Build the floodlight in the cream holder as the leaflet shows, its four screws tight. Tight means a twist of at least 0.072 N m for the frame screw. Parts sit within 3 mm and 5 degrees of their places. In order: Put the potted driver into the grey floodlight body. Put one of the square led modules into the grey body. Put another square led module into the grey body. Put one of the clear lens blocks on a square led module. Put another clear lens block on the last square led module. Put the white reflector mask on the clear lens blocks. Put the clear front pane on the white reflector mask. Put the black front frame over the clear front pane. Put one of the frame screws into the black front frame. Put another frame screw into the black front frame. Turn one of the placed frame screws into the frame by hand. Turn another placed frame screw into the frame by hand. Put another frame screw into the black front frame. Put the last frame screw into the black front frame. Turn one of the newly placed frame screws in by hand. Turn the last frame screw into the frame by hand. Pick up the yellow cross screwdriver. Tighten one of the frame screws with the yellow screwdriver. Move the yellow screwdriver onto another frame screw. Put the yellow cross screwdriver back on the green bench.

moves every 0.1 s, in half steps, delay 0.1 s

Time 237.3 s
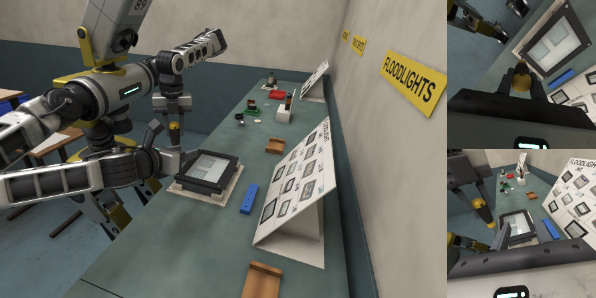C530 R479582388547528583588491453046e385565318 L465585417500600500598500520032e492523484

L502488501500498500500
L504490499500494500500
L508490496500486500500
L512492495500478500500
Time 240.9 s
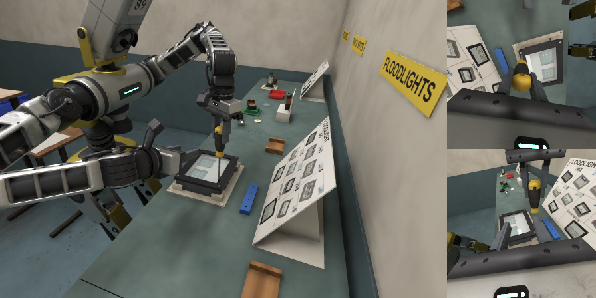C530 R479582388547528583588491453046e385565318 L502581405500600500431500573032e485518474

L500498500500500500500
hold
hold
hold
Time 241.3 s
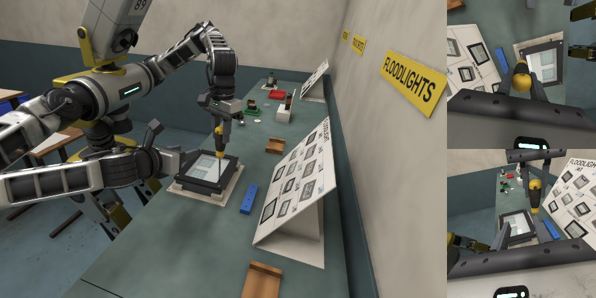C530 R479582388547528583588491453046e385565318 L502581405500600500431500572032e485518475

hold
L500504500
L500508500
L500512500
L500514500e499500497
L500514500
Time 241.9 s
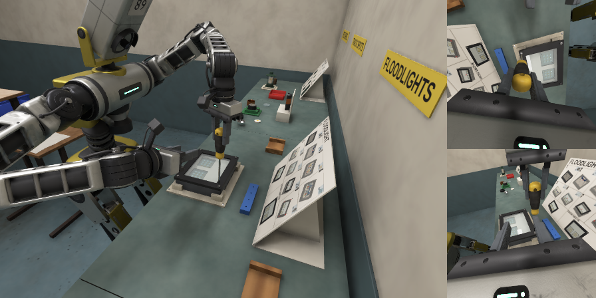C530 R479582388547528583588491453046e385565318 L502583405500600500431500572032e486518475

L500512500
L500510500
L500506500500502500500
L500506500502516501500
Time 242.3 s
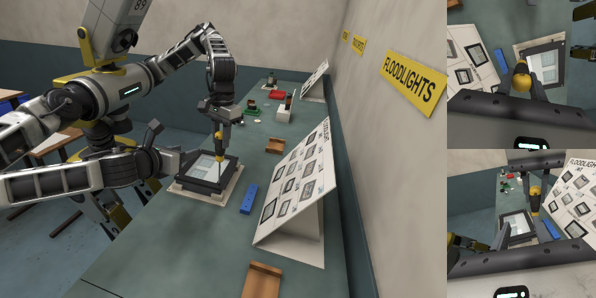C530 R479582388547528583588491453046e385565318 L502585405500600500431500572032e486519474

L500506500502530501500
L500506500500536500500
L499506502499538502500
L500506500499540502500
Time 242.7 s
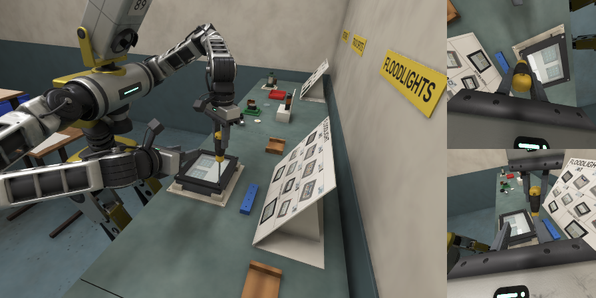C530 R479582388547528583588491453046e385565318 L502585405500600500445500584032e487520474

L500506500500538500500
L500504500500538500500
L500504500500538500500
L500504500501538503500e502504501
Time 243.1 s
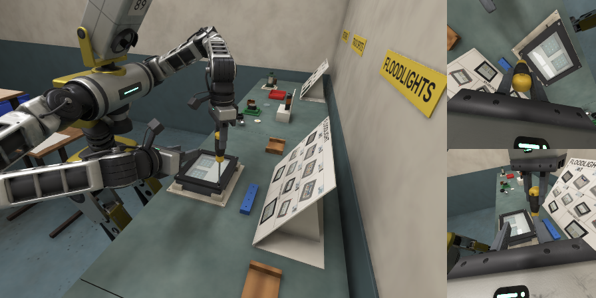C530 R479582388547528583588491453046e385565318 L502585405501600500471500596032e488522475

L500504500499540502500
L499504502500540500500
L500504500500538500500
L500504500502540501500
